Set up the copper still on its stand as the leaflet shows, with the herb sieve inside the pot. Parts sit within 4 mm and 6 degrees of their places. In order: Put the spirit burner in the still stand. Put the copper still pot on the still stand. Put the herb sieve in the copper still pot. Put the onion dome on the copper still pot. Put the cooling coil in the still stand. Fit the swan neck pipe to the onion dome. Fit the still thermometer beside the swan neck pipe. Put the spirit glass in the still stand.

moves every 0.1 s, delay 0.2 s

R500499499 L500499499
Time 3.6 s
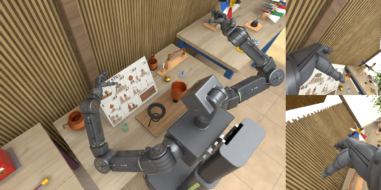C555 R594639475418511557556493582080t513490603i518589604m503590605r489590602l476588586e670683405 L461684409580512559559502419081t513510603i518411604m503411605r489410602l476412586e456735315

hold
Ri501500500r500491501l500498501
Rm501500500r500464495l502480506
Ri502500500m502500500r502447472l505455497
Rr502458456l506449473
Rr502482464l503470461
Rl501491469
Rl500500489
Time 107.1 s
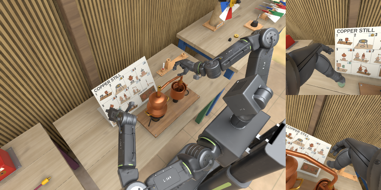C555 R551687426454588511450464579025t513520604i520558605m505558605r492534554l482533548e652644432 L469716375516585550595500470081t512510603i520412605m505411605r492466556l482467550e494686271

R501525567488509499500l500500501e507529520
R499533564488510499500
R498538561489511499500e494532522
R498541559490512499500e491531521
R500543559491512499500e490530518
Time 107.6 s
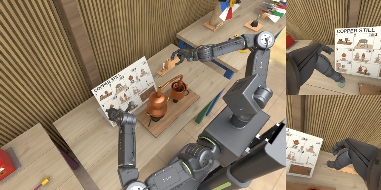C555 R551698453455589500459479589026t513520604i520559605m506559605r492534556l482533550e656657441 L469716375516585550595500470081t512510603i520412605m505411605r492466556l482467550e494686271

R502542558493512499500e490532517
R503542558494512499500
R504541558495513498500
R505541559496513498500
R505540559497513498500
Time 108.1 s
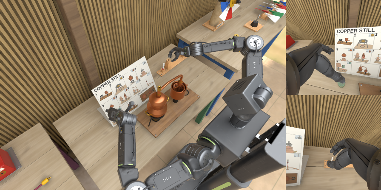C555 R552715477457590497474491596026t513520604i520559605m506559605r492534556l482533550e652669448 L469716375516585550595500470081t512510603i520412605m505411605r492466556l482467550e494686271

R505540557497512499500e480525510
R502541551496512499500e477526509
R500541541496511499500
R497537526496509499500
R495529513
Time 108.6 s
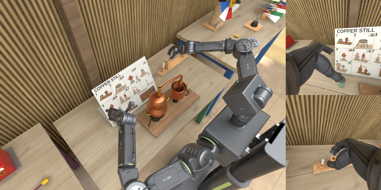C555 R554732499459591498491498600026t513520604i520559605m506559605r492534556l482533550e645678452 L469716375516585550595500470081t512510603i520412605m505411605r492466556l482467550e494686271

R495518503499504500500
hold
R499502499500501500500
hold
hold
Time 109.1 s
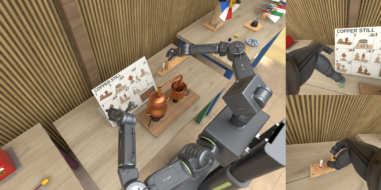C555 R552740503459591499496500600026t513520604i520559605m506559605r492534556l482533550e640682453 L469716375516585550595500470081t512510603i520412605m505411605r492466556l482467550e494686271

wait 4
R501499499
R500499499
hold
hold
hold
R499505498
R496511498
R491519497
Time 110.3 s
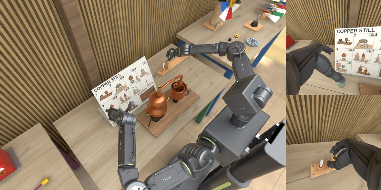C555 R552740503459591498496500600026t513520604i520559605m506559605r492534556l482533550e640682453 L469716375516585550595500470081t512510603i520412605m505411605r492466556l482467550e494686271

R488524497
R487526497
R488525498e481511500
R490521498e482510500
R493517498e488507499
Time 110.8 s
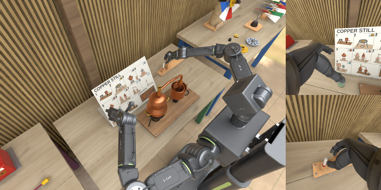C555 R548748502459591498496500600026t513520604i520559605m506559605r492534556l482533550e634686453 L469716375516585550595500470081t512510603i520412605m505411605r492466556l482467550e494686271

R496510498
hold
R500501500
hold
hold
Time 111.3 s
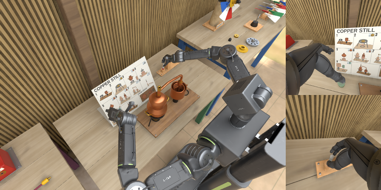C555 R545753501459591498496500600026t513520604i520559605m506559605r492534556l482533550e631688453 L469716375516585550595500470081t512510603i520412605m505411605r492466556l482467550e494686271

hold
Rt500504501i500495500m500495500
hold
Rt500504500i500495500m500495500
Rt500505500i500495500m500495500
Rt500505500i500495500m500495500
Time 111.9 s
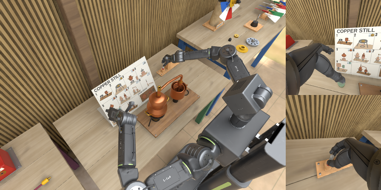C555 R545754502459591498496500600017t513524605i520554605m506554605r492534556l482533550e631688453 L469716375516585550595500470081t512510603i520412605m505411605r492466556l482467550e494686271

Rt500505500i500495500m500495500
Rt500505500i500495500m500494500
Rt500501500i500495500m500499500
Ri500494500
Rt500506498i499499499m499496498
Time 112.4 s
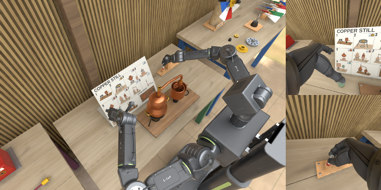C555 R545754502459591498496500600007t513528605i520546606m506549606r492534556l482533550e631688453 L469716375516585550595500470081t512510603i520412605m505411605r492466556l482467550e494686271

Rt501511497i499498498m499493498r500500498l501500499
Rt501513496i499498498m499493497l501500498
Rr500500497
Rt500510497i499497499l501500498
Rm500493497r500500498l500500498
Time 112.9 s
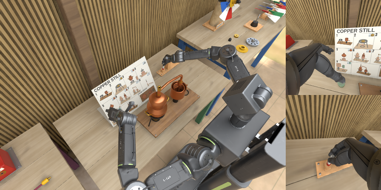C555 R545754502459591498496500600004t513530605i520545605m505548606r492534554l482533548e631688453 L469716375516585550595500470081t512510603i520412605m505411605r492466556l482467550e494686271

Rr500500498l500500498
hold
Rr500500498l500501498
R501498499
R501493499t499510497r500500498l500501498
R501487499
R501480499
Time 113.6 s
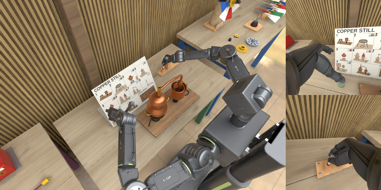C555 R545753501459591498496500600004t513530605i519545605m505548606r492534550l482534544e631688453 L469716375516585550595500470081t512510603i520412605m505411605r492466556l482467550e494686271

R501475499r500501499l500501499
R500467495
R498460489500499500500e504480497
R494453478e504474495
R491449469501498499500r499501499
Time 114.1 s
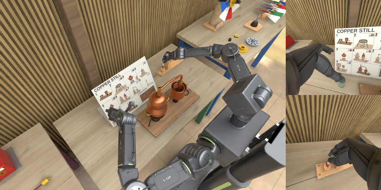C555 R544743500459591498496500600004t513530605i519545605m505549606r492534548l482535543e633683453 L469716375516585550595500470081t512510603i520412605m505411605r492466556l482467550e494686271

R488448461501497498500
R487447458501496498500t500512496m500492497
R487448457501496498500t500513495i499496498m500491496r500501500e495471490
R488448457501496498500t500514495
R488447456501497498500
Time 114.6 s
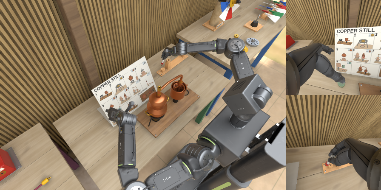C555 R540722486461592498492499600003t513531605i519545605m506549606r491535547l482535543e633672450 L469716375516585550595500470081t512510603i520412605m505411605r492466556l482467550e494686271

R488447456501497498500m499490495
R487448456501497498500
R487448457501496498500e487470482
R487448457501496499500t499511496i500497499m499491496e486463476
R488447457502496499500t499509497i500498500m499492496e486458470
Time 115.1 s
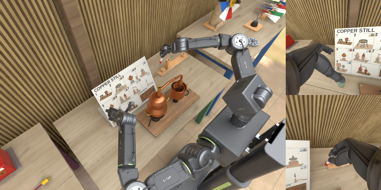C555 R534701469464593498488497599003t513531604i519544604m506549606r491536547l482535543e629660444 L469716375516585550595500470081t512510603i520412605m505411605r492466556l482467550e494686271

R488447457502497498500e485457465
R488447457502497498500e485459462
R488448457501497498500e485461459
R488448458501496499500e485466459
R489451460501497499500e486472461
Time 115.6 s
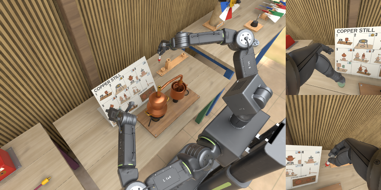C555 R528680451466594499483495598004t513530605i520545605m506549606r491536547l482535543e624643431 L469716375516585550595500470081t512510603i520412605m505411605r492466556l482467550e494686271

R491456464501497499500e487476463
R493465472e488483471
R495474479501498499500t499511496m499491496e491489480
R498485488e493495489
R500493494500499500500
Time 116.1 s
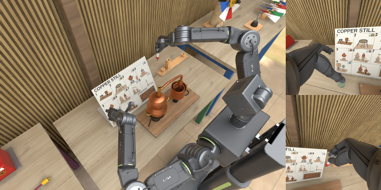C555 R523663438468595499480494598003t513530604i520545605m506549606r491536547l482535543e619634417 L469716375516585550595500470081t512510603i520412605m505411605r492466556l482467550e494686271

hold
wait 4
R502500501
hold
hold
hold
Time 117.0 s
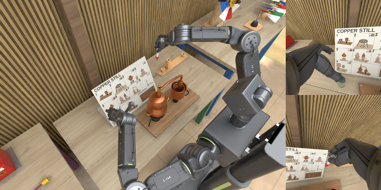C555 R523661436468595499479494598003t513531604i520545605m505549606r491536547l482535543e618633416 L469716375516585550595500470081t512510603i520412605m505411605r492466556l482467550e494686271

R502499500 B499501500
B493506500
B483514500
B471524500
B462531501
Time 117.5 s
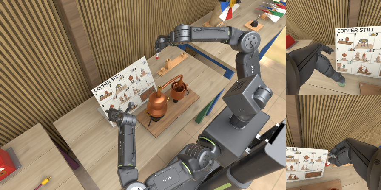C555 R523662435468595498479495598003t513531604i520545605m505549606r491536547l482535543e618633415 L469716374516585550595499470081t512510603i520412605m505411605r492466556l482467550e494686269

B456536501
B455536500
B459534500
B466528500
B476519500
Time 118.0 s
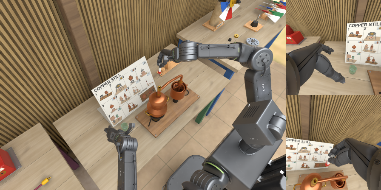C555 R524661403468595499479494597003t513531604i520545605m505549606r491536547l482535543e620633384 L471716342516585551595500470081t512510603i520412605m505411605r492466556l482467550e496686238

B489509500
hold
hold
hold
hold
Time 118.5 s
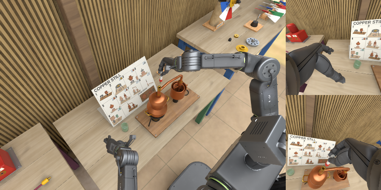C555 R525662397468595498479494598003t513531604i520545605m505549606r491536547l482535543e620634376 L471716335516585550595500470081t512510603i520412605m505411605r492466556l482467550e496685231

hold
hold
hold
hold
hold
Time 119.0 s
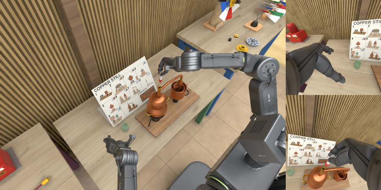C555 R525661396468595499478494597003t513531604i520545605m505549606r491536547l482535543e620633376 L471716335516585550595500470081t512510603i520412605m505411605r492466556l482467550e496686230

hold
R502505498t498510497m499490495
R502511497501500501500
R502515498
R502515498
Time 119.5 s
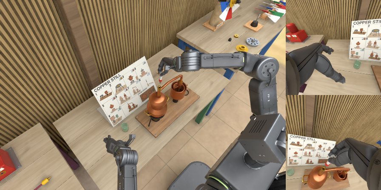C555 R525662396468595499478494597003t512530604i520544605m505549606r491536547l482535543e620633376 L471716335516585550595500470081t512510603i520412605m505411605r492466556l482467550e496686230

R502511499
hold
hold
hold
hold
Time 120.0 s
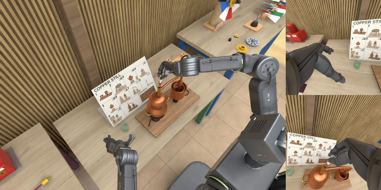C555 R525667395467594500479493597003t512530605i520544605m505549606r491536547l482535543e621634377 L471716335516585550595500470081t512510603i520412605m505411605r492466556l482467550e496686230

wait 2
R501500500
R501503500
R500505500
R501507500500501501500
R501507500
R501507500
R501506500501500500500
